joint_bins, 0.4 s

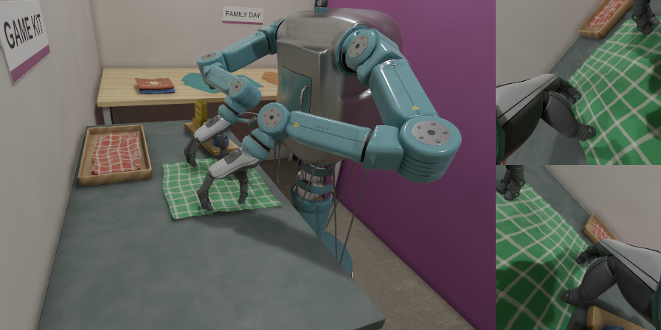R joints 79 -4 -94 95 32 -98 99, 450 92 14, 0 -2 -100, 100 -4 0, 65, tips 15 6 124, 21 85 125, 4 86 125. L joints 33 66 -42 129 32 -68 54, 459 294 14, 1 3 -100, -100 4 -1, 64, tips 15 -5 124, 21 -84 125, 4 -84 125. Torso joints 239. Base. Camera 637 860 425, -33 -82 -46, -94 34 7

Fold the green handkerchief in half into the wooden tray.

128 128 128 128 128 128 128 119 128 130 128 128 127 128 128 126 128 128 128 128 128 128 128 128 115 128 126 128 128 129 128 128 132 128 128 128 128 128
